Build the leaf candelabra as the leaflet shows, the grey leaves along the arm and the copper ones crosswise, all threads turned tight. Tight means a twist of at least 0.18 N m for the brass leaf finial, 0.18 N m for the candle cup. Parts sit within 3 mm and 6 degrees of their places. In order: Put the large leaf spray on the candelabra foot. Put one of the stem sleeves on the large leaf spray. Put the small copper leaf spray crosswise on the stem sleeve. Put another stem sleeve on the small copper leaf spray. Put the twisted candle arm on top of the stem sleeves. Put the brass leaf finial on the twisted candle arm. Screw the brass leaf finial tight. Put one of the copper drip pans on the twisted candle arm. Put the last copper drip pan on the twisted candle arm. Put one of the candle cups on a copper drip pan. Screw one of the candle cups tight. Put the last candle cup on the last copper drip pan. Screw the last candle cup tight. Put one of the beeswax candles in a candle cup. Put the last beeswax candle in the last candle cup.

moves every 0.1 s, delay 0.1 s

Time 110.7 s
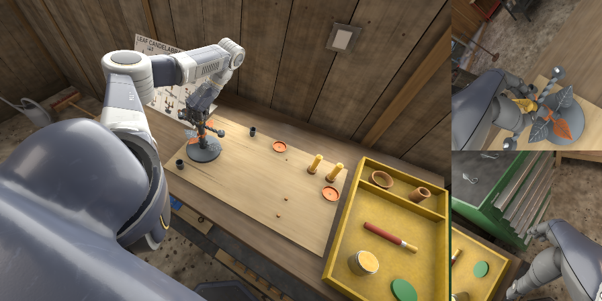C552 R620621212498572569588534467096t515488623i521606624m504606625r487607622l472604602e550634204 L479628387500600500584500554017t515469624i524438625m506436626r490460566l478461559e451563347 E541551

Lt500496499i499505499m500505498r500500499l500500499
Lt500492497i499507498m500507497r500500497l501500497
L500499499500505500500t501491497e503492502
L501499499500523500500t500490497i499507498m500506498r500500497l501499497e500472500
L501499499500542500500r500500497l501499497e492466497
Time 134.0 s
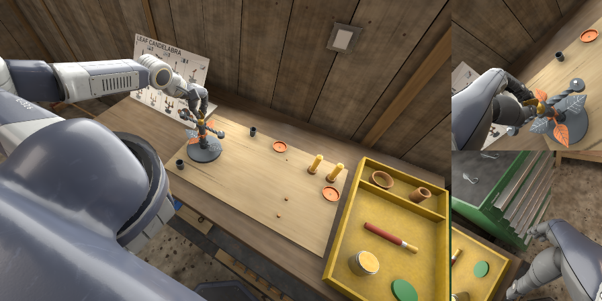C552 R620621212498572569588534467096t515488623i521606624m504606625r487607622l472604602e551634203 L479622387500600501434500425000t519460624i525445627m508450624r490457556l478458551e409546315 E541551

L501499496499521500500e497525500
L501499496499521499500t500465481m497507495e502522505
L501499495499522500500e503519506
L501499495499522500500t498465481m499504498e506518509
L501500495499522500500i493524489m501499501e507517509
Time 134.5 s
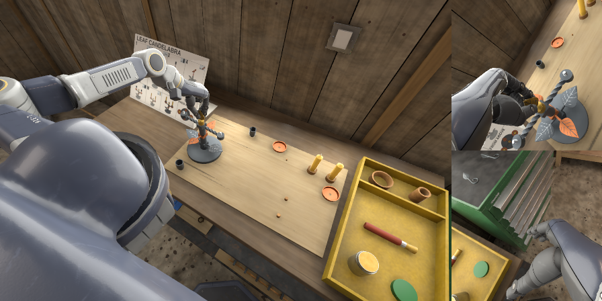C552 R620621212498572569588534467096t515488623i521606624m504606625r487607622l472604602e551634203 L479622387500600500411500455000t521460624i525443627m505455620r490457556l478458551e408558316 E541551

L501499496500522500500e508513510
L501500496499522500500e511507514
L500499496499516500500t495467482m499507495e509506511
hold
Lt493468483
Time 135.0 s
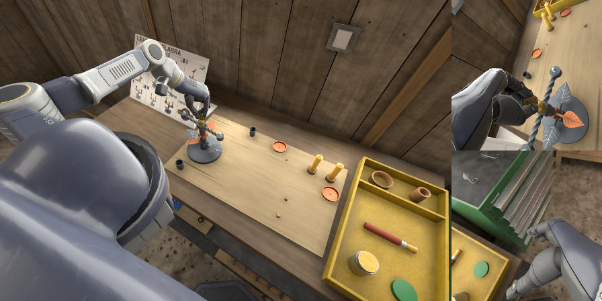C552 R620621212498572569588534467096t515488623i521606624m504606625r487607622l472604602e550634203 L479623387501600501401501486000t522460624i525441628m505458619r490457556l478458551e411565321 E541551

Lt493467482m500500501
Lt497470485i494523491m500498502
L500500495499491501500t496486495i498511497m500499501
L500500495499476501500t499500500i499500500m500500499e490489488
L499499496499478500500t498501500i496497500m500499499e491488489
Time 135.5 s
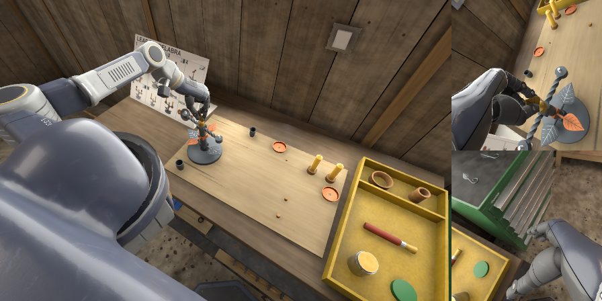C552 R620622212498572569588534467096t515488623i521606624m504606625r487607622l472604602e550634204 L479623386500600500403500474000t523461625i528442627m505460618r490457556l478458551e411564320 E541551

Lt500502500i498496500m500498499e497495496
Re501501499 L502500499500498500500m500498500
L502500499
Lt500499500
Lt500499499i499499500m500497502
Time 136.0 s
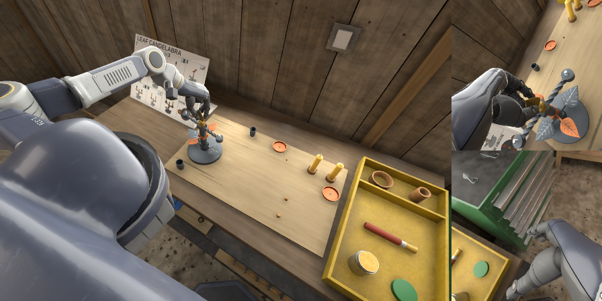C552 R620621213498572569588534467096t515488623i521606624m504606625r487607622l472604602e550634204 L479622386500600500408500460000t522463625i525438628m505460616r490457556l478458551e408561317 E541551

Lt497509500i499492499m502481506r500501502l500501503
Lt494515500i499490499m502476508r500502506
Lt494512500i500494498m504467509r500501505l501502506
Lt496505500i500499499m501483505r500501503
Lm499496501r500500502l500500503
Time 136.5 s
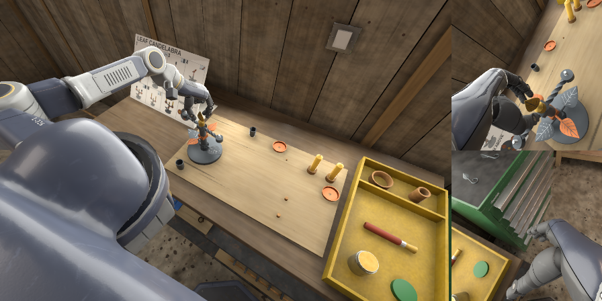C552 R620621213498572569588534467096t515488623i521606624m504606625r487607622l472604602e550634204 L479622386500600500408500460030t517475624i524430626m508431625r490459561l479460556e408561317 E541551

Li500501500r500500502l500500502
L499494499r500500502l500500502
L500488499r500500502
L500480499r500500502e500487499
L500474499t499500500e501484501
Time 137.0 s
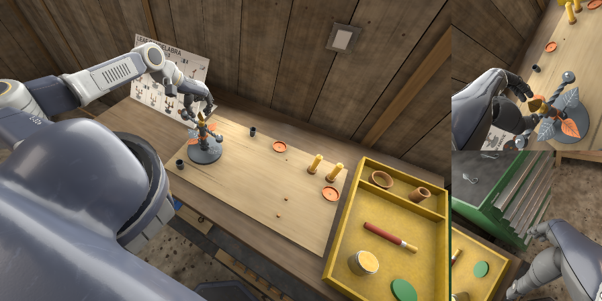C552 R620621213498572569588534467096t515488623i521606624m504606625r487607622l472604602e551634204 L479619386500600500408500460029t516475625i524431626m506431625r490459564l479460559e408560317 E541551

L500476498r500501501e501487501
L500483498
L500490499l500501500
hold
hold
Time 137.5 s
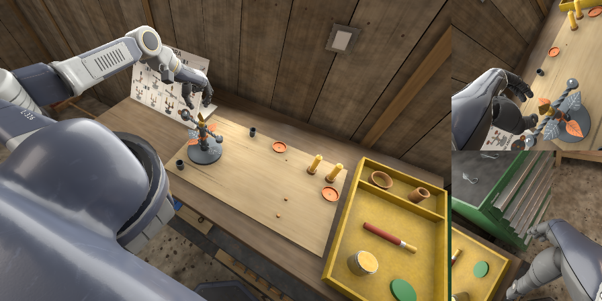C552 R620622213498572569588534467096t515488623i521606624m504606625r487607622l472604602e550634204 L479611386500600500408500460029t515475625i524431626m506431625r490460566l478461559e408555317 E541551

hold
L500499498
hold
hold
L499499498
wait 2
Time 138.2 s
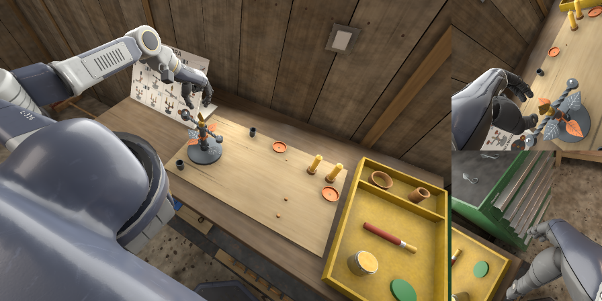C552 R620622213498572569588534467096t515488623i521606624m504606625r487607622l472604602e550634204 L479611386500600500408500460029t515475625i524431626m506431625r490460566l478461559e408555317 E541551

hold
Lt500502500i499497500m500502500
Lt500511502i498487502m499513491
Lt500524501i495474501m499524473
Lt500530499i494472499m500521460
Lt500526497i494477496m501511463
Lm501500479
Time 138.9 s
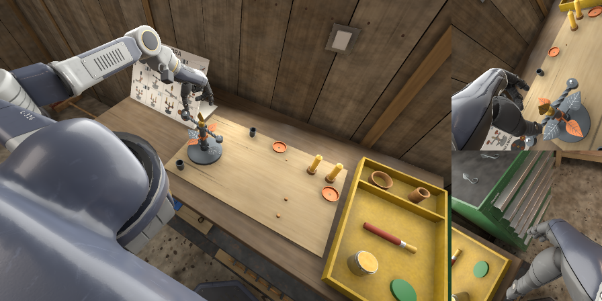C552 R620622213498572569588534467096t515488623i521606624m504606625r487607622l472604602e550634204 L479610386500600500408500460051t515497626i519406627m505455597r490460566l478461559e408555317 E541551

Li498495498m500500491
Lm500500496
Lt500496501i499501500m500501498
L507498499499497500500t500486501i499509501
L517498499498493499500t501492501i500510502
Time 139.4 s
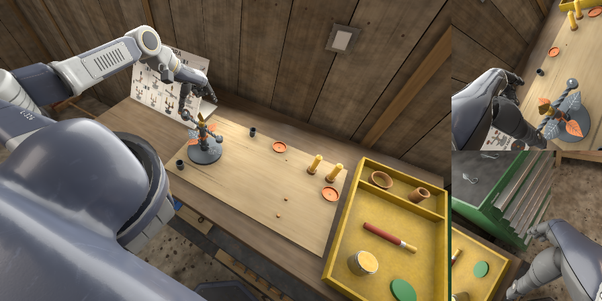C552 R620622213498572569588534467096t515488623i521606624m504606625r487607622l472604602e550634204 L479610386500600500408500460070t515511623i515395624m506456574r490460566l478461559e408555317 E541551

L526502500496489497500t500495500i500509501
L532507500495486496500t500498500e511492513
L534511500496485495500t500488501i500511501m500500499r500500499l501499499e513490514
L533514500497484495500t500497500i500502500m501500500r500500501l501500500
L533517499497484494500t500489500i500511500m500500499r500500499l500500499
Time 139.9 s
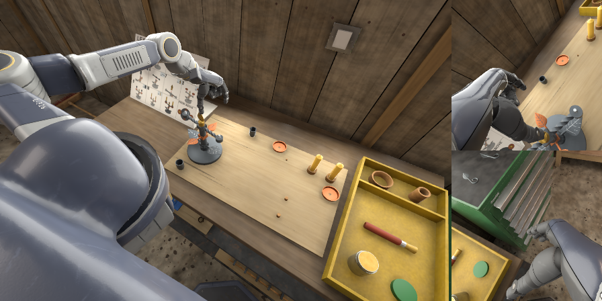C552 R620621213498572569588534467096t515488623i521606624m504606625r487607622l472604602e551634204 L494613387506600493419501441050t515498625i515409626m506456574r490460565l479461559e413550323 E541551

L532519499497484494500t500503499i500497499m500500501r500500501l500500501
L531521500497483494500
L530523500497483493500
L529523499497484493500i500498500
L528522499497485494500e527499519
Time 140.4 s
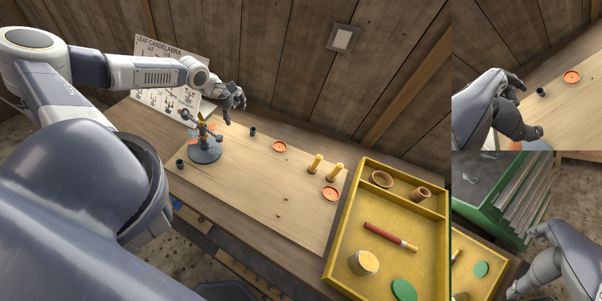C552 R620621212498572569588534467096t515488623i521606624m504606625r487607622l472604602e551634204 L512624387520597491441505419048t515496624i515409625m506456575r490460566l479461560e424546333 E541551

L528522499497485494500e516523515
L528523499497484493500
L529523500498483493500
L529523501498483494500
L530524501497483494500
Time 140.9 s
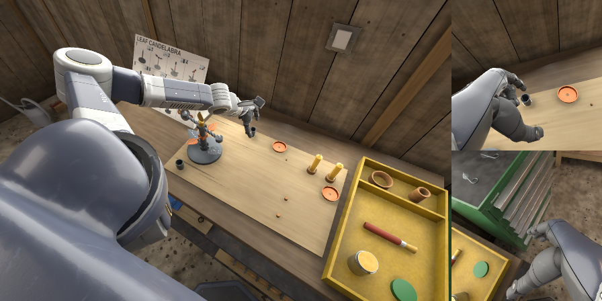C552 R620621212498572569588534467096t515488623i521606624m504606625r487607622l472604602e550634204 L529638387535594493468505405049t515497624i515409625m506456575r490460566l479461560e434562340 E541551

L530524500497484494500
L530524499498484494500e528542499
L528523499498484494500e530537498
L523521499498488495500e527529497
L516519499499494497500e520520497
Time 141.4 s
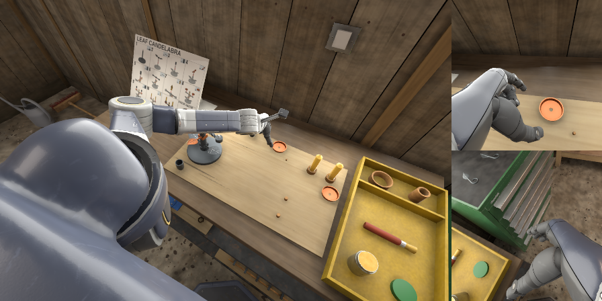C552 R620621212498572569588534467096t515488623i521606624m504606625r487607622l472604602e550634204 L546651388546589500498501400049t515497624i515409625m506456575r490460566l479461560e448587341 E541551

L509513499e513511498
L503505499501499500500
hold
hold
hold
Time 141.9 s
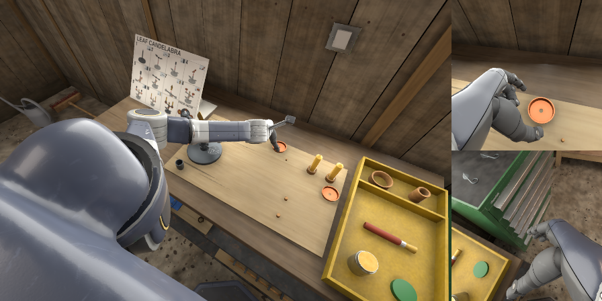C552 R620621212498572569588534467096t515488623i521606624m504606625r487607622l472604602e550634204 L551657388548588502504500400049t515497624i515409625m506456575r490460566l479461560e453593339 E541551

L500499499
L500499500
hold
L500499500
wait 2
L504506499
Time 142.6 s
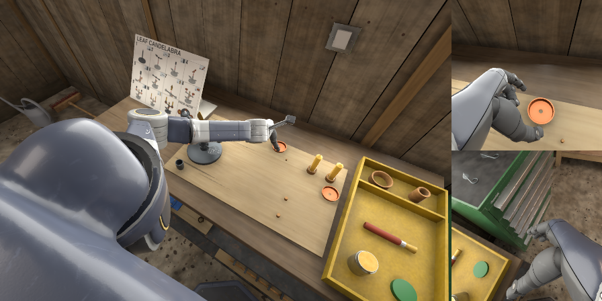C552 R620621212498572569588534467096t515488623i521606624m504606625r487607622l472604602e550634204 L551657388548588502504500400049t515497624i515409625m506456575r490460566l479461560e454593340 E541551

L508514500
L509517500
L509516499
L507513499
L505509499e509502500
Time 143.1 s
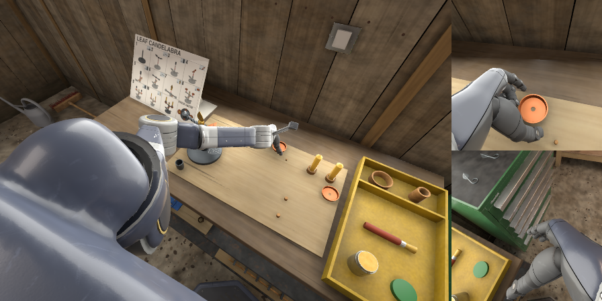C552 R620621212498572569588534467096t515488623i521606624m504606625r487607622l472604602e550634204 L555665388548588502504500400049t515497624i515409625m506456575r490460566l479461560e459596338 E541551

L502504500
hold
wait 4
Lt499500501
hold
hold
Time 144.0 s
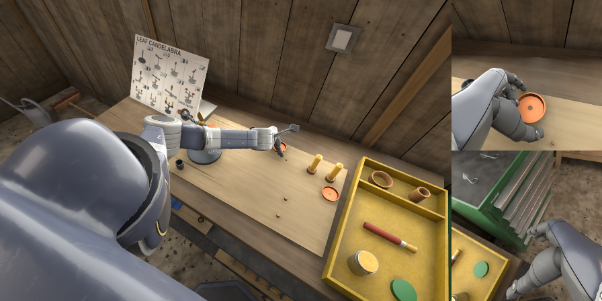C552 R620621212498572569588534467096t515488623i521606624m504606625r487607622l472604602e550634204 L556667389548588502504500400050t515498625i515409625m506456575r490460566l479461560e461597339 E541551

Lt499500500
hold
Lt499495499i500509500
Lt499491499i500512500
Lt499490500i500512500
Lt499488500i500505500
Lt500490500i500505500
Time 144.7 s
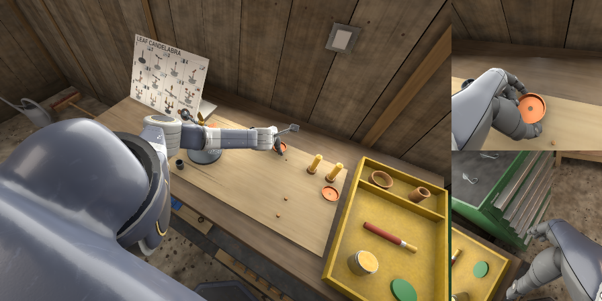C552 R620621212498572569588534467096t515488623i521606624m504606625r487607622l472604602e550634204 L556666389548588502504500400037t515490624i515420625m506456575r490460566l479461560e461597339 E541551

Lt499499500i500503500m500500499
L499501500t500497499i501508499m500500498r500499498l500500499
Lt500492499i501512498m500500497r500500497l500500497
L499495499t499490499m500500497l501500497
L500485499t499487499i501512499m500500497r500500497
L494473501500497499500m500500497r500500497l501499498
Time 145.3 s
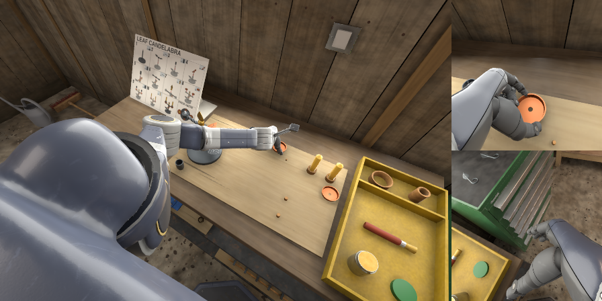C552 R620621212498572569588534467096t515488623i521606624m504606625r487607622l472604602e550634204 L556665388548588502504500400034t515489624i515423625m506456571r491460563l479461557e461597339 E541551

L482465504500493500500t501487499m500500497l500500498e484486505
L472464506500488500500m500500497r500500497l500500498e479485503
L463468508500484500500m500500497l500500498e477490499
L459471510500482500500t502488499m500500497r499500497l500499498e477493497
L458472511500482500500e479493497
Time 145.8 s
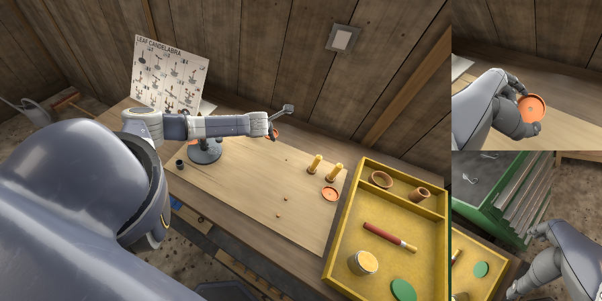C552 R620621212498572569588534467096t515488623i521606624m504606625r487607622l472604602e550634204 L542648392547587512525500403034t515488624i515423625m506456567r491460559l479460554e451591340 E541551

L458471511500482500500m500500497r500499498l500499498e481492497
L457471511500481500500e483491497
L457472510500481500500e485490498
L458472510500481500500m500499499r499499499l500499499e487489499
L458471511500481500500
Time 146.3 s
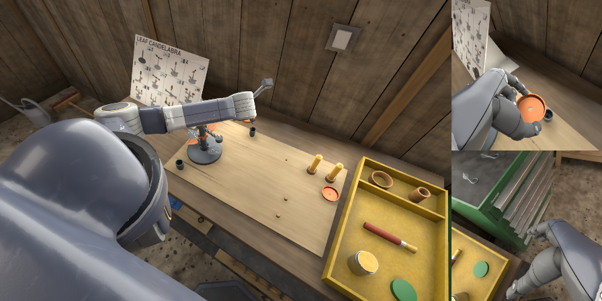C552 R620621212498572569588534467096t515488623i521606624m504606625r487607622l472604602e550634204 L519633399540587528557500418034t515488624i515423625m506456563r491459557l479459552e440587338 E541551

L458472511499481500500
L458473510500481500500r500498499
L459475508500481501500e491487500
L458479506500481501500
L458484503500482500500
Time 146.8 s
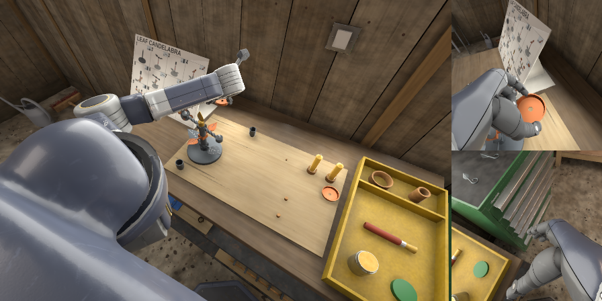C552 R620621212498572569588534467096t515488623i521606624m504606625r487607622l472604602e550634204 L495618405527587540583500444034t515488624i515423625m506455563r490457556l478458551e434581336 E541551

L458492497500482500500
L458500492500481500500e489501492
L458508487500481501500e488504490
L459513483500482501500e487510486
L468517485500486500500e490512487
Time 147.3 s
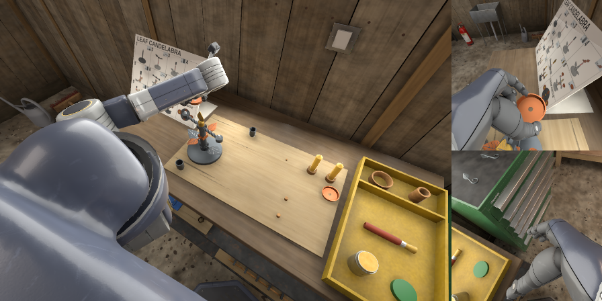C552 R620621212498572569588534467096t515488623i521606624m504606625r487607622l472604602e550634204 L471618402512587547597500476034t515488624i515423625m506455563r490457556l478458551e427581332 E541551

L482518491500492500500e495511491
L493515495e500508496
Le500502499
hold
hold
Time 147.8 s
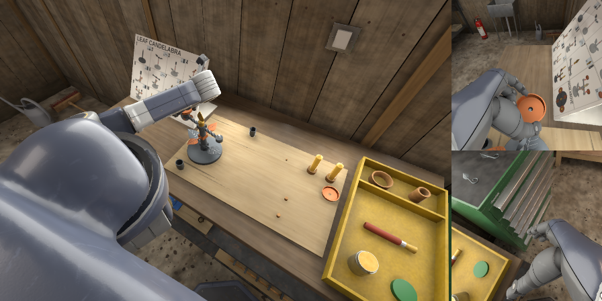C552 R620621213498572569588534467096t515488623i521606624m504606625r487607622l472604602e550634204 L464625399507587548599500486034t515488624i515423625m506455563r490457556l478458551e424586327 E541551

hold
hold
hold
L500499498
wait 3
L499503498
L498507498500499500500
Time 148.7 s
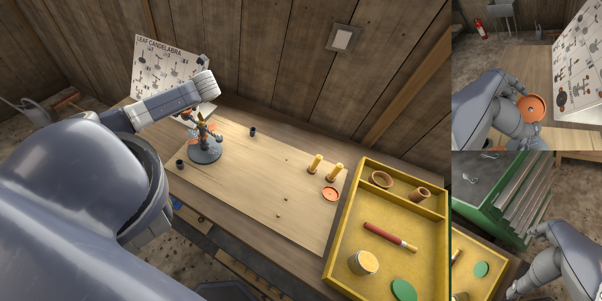C552 R620621212498572569588534467096t515488623i521606624m504606625r487607622l472604602e550634204 L464625399507587548599500486034t515488624i515423625m506455563r490457556l478458551e424586327 E541551

L498508499
L500508499501500500500
L500505499
hold
hold
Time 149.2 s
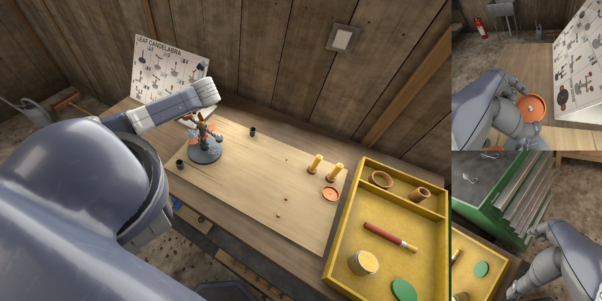C552 R620621213498572569588534467096t515488623i521606624m504606625r487607622l472604602e550634204 L463629399506587549599500487034t515488624i515423625m506455563r490457556l478458551e424588326 E541551

Lt501491500i500509499
Lt500497500i500503500
Lt500501500i500499500
Lt500502500i501498500
Lt500503500i500497500
Lt500504500i500496500
Lt500509500i500489500m500501505r500502504l500502504
Lt500506500i500490500m500501506r500501504l500501503
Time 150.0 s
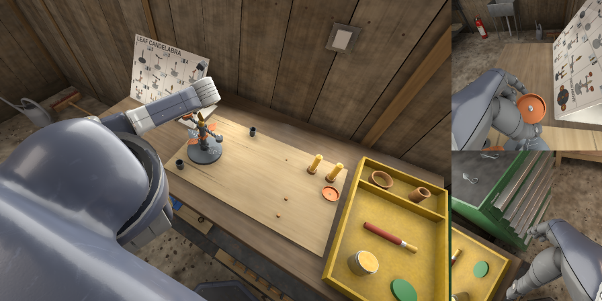C552 R620621213498572569588534467096t515488623i521606624m504606625r487607622l472604602e550634204 L463629399506587548599500487040t515492624i515419626m506455563r490457556l478458551e424588326 E541551

Lm500500506r500502507l501502506
Lm500500506r500500504l500500503
L500497498m500500505r500500503l500500503
L499489493m500500504r500500502l500500502
L499480488m500500502r500500502
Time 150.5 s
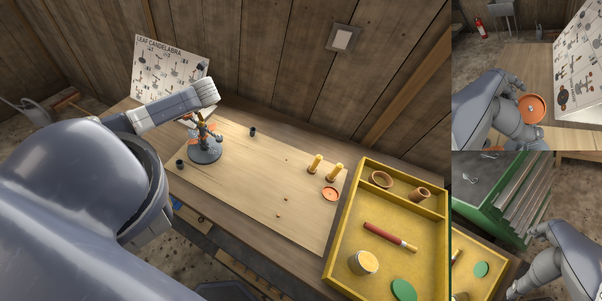C552 R620621213498572569588534467096t515488623i521606624m504606625r487607622l472604602e550634204 L463629399506587548599500487051t515498624i515409626m506456572r490459563l478460557e424588326 E541551

L505471483500502500500e495488502
L514467481500504500500r500500501l501500501e499486506
L529475484500507500500r500501501e509491512
L544486490500510500500e518495518
L550496493500512500500r500501501l500501501e525498520
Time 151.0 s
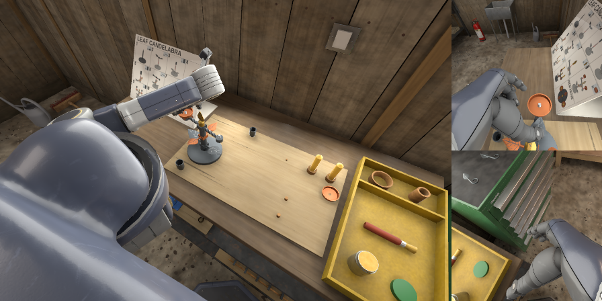C552 R620621213498572569588534467096t515488623i521606624m504606625r487607622l472604602e551634204 L470615391510587548598500481051t515498624i515409626m506456574r490459565l479460559e424583329 E541551

L551502492500512500500e526501518
L549506487500513500500e526505514
L547509483500513500500e526505512
L545512480500513500500e525506510
L544515477500512499500e526508508
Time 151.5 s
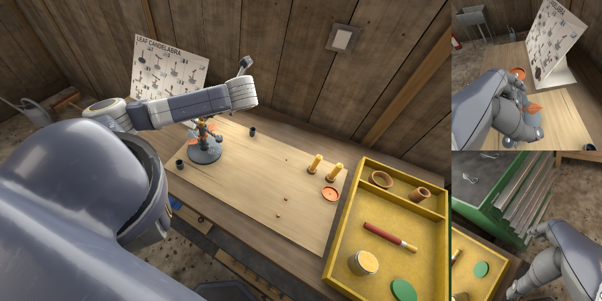C552 R620621212498572569588534467096t515488623i521606624m504606625r487607622l472604602e550634204 L498617385520587544591501458051t515498624i515409626m506456574r490460566l479461560e438584338 E541551

L543517475500512499500e526510506
L542517475500512500500e527508506
L541517474500512500500e528508505
L541517474500512500500e528509503
L541517474499512500500e528509502
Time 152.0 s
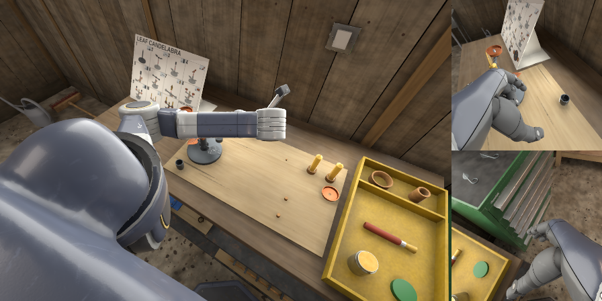C552 R620621212498572569588534467096t515488623i521606624m504606625r487607622l472604602e550634204 L522626372530587539579501438051t515498624i515409626m506456574r490460566l479461560e453589341 E541551

L541517474499512500500e530508501
L540518474500512500500e531508499
L541518474500513499500e531506498
L541517474500513499500e532506496
L540517474500512500500e532505495
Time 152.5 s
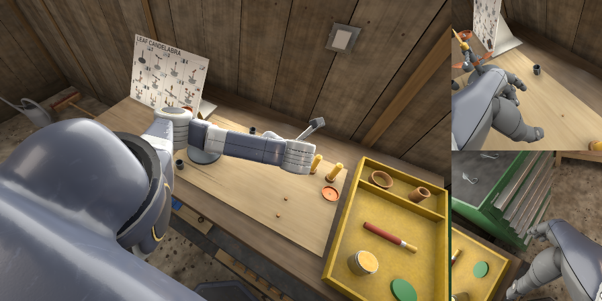C552 R620621212498572569588534467096t515488623i521606624m504606625r487607622l472604602e550634204 L546637357538588530562500422051t515498624i515409626m506456574r490460566l479461560e470593341 E541551

L540517474500512500500e533505493
L541517474500512499500e532504492
L541517474500512499500e532504490
L540517475500512500500e531503488
L539516476500512500500e530502487
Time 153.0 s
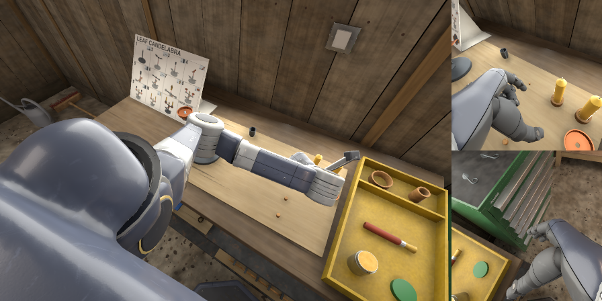C552 R620621212498572569588534467096t515488623i521606624m504606625r487607622l472604602e550634204 L570647343543588521543500410051t515498624i515409626m506456574r490460566l479461560e488596337 E541551

L536516477500511499500e527502487
L526516486500507499500
L515514495500503500500
L506508500
hold
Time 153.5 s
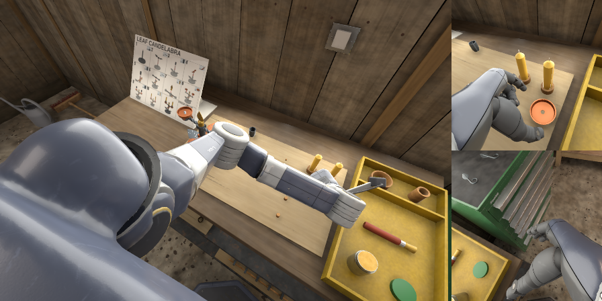C552 R620622212498572569588534467096t515488623i521606624m504606625r487607622l472604602e550634204 L586656333546588514528501404051t515498624i515409626m506456574r490460566l479461560e501597331 E541551

hold
hold
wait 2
L499500500
hold
hold
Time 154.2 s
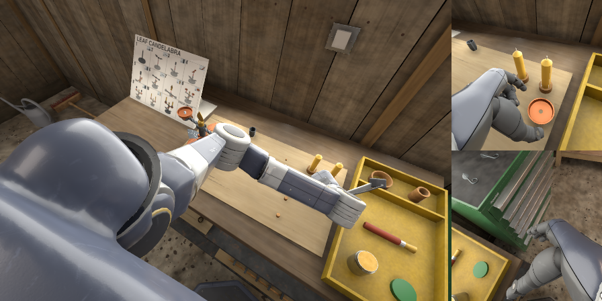C552 R620622212498572569588534467096t515488623i521606624m504606625r487607622l472604602e550634204 L587657334546588514528500404051t515498624i515409626m506456574r490460566l479461560e502598330 E541551

hold
L502507501
L506514503
L508517503
L508517502
L506513501e507501495
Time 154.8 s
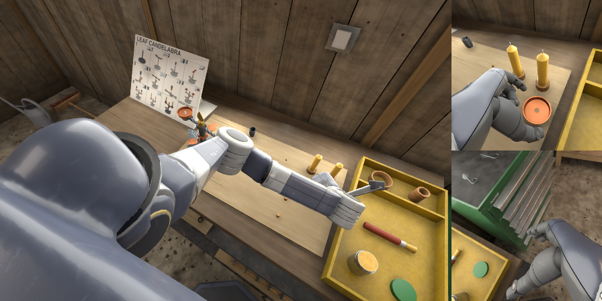C552 R620622212498572569588534467096t515488623i521606624m504606625r487607622l472604602e550634204 L590662335546588514528500404051t515498624i515409626m506456574r490460566l479461560e504599328 E541551

L504509501e506499497
hold
hold
L499500500
hold
Lt500495500i500503500
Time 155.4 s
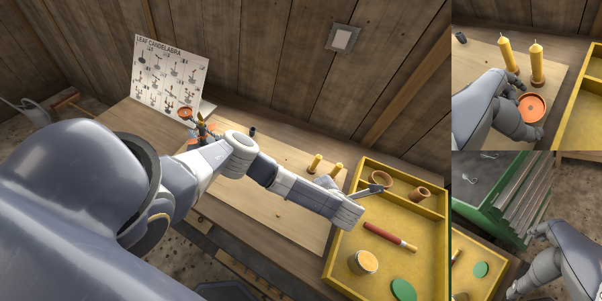C552 R620621212498572569588534467096t515488623i521606624m504606625r487607622l472604602e550634204 L592667335546588514528501404051t515498624i515409626m506456574r490460566l479461560e506600326 E541551

Lt500487500i500511500
Lt500496500i500511500
Lt499501500i500511500
Lt499499500i500503500
Lt499493500i500502500m500500499r500500499l500500499
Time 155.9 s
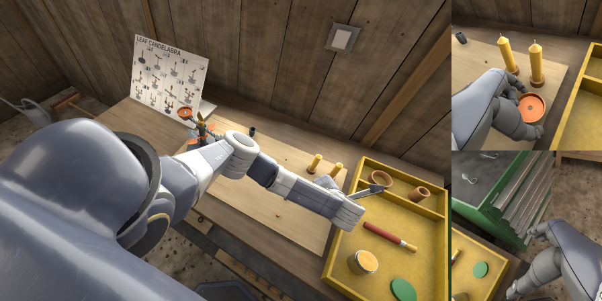C552 R620621213498572569588534467096t515488623i521606624m504606625r487607622l472604602e550634204 L592666335546588514528501404044t516496624i515418626m506456574r490460566l479461560e506600326 E541551

Lt499488500i500506500m500500497r500500497l501500497
Lt499484500i500510499
L499499500t499486499i500511499m500500497r500500497l501499497
L499491500t499487499i501511499m500500497r500500497l501499497
L497481501i501511499m500500497r500500497
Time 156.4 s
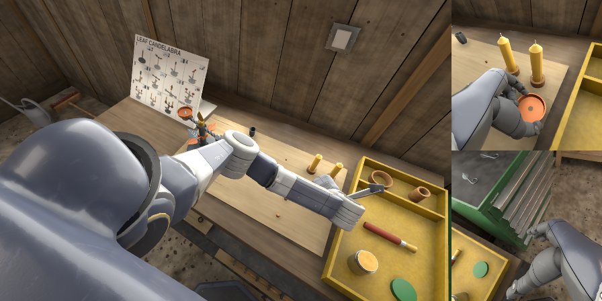C552 R620621213498572569588534467096t515488623i521606624m504606625r487607622l472604602e550634204 L592666335546588514528500404034t516488625i515422625m506456570r490460563l479461556e506599326 E541551

L488472504i501512498m500500497r500500497l500500498
L477469507t501489499m500500497r500500497l500500498e477490520
L466474512500501499500e467492522
L457480515m500500497r500499498l500499498e458495521
L454483516e454495518
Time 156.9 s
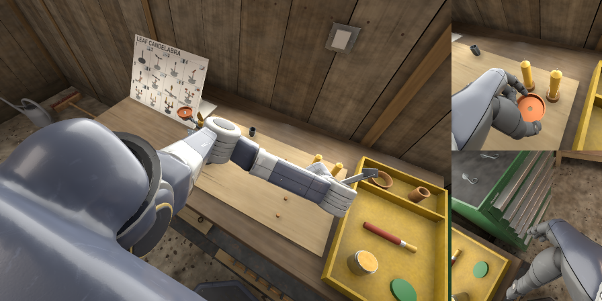C552 R620621212498572569588534467096t515488623i521606624m504606625r487607622l472604602e550634204 L580652339547587513527500404033t515488625i515422625m506456566r490460558l479460553e496596334 E541551

L454483516e453493515
L454483515t501488499m500499498r499499499l500499499e453492512
L454483515e451490509
L454483516e450487506
L455483516500501501500r500498499e451485502
